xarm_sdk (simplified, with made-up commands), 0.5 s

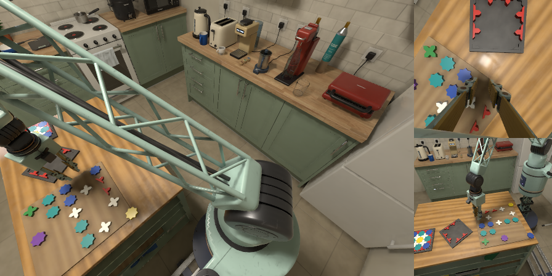R 727 426 76, 2 1 -100, 47 -88 0, 36. Base. Camera 33 160 821, 43 -40 -81, -68 -73 0
arm.set_servo_cartesian([727.3, 425.5, 76.2, -179.9, -1.5, 27.9])
arm.set_gripper_position(174)
base.move(0.0, 0.0, 0.0)

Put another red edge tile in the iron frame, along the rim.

arm.set_servo_cartesian([652.1, 354.1, 66.1, -179.9, -0.2, 24.3])
arm.set_gripper_position(176)
